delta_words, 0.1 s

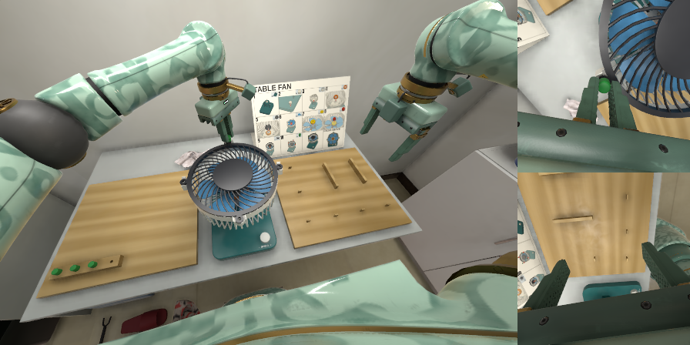R 301 295 322, 0 100 0, 33 0 -94, 92. L -92 332 391, 8 100 -4, -48 0 -88, 14. Base. Camera 1367, 0 79 61, 100 0 0

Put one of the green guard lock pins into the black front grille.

R away 1 tipaway 0 L down 3 close 4 B500500500
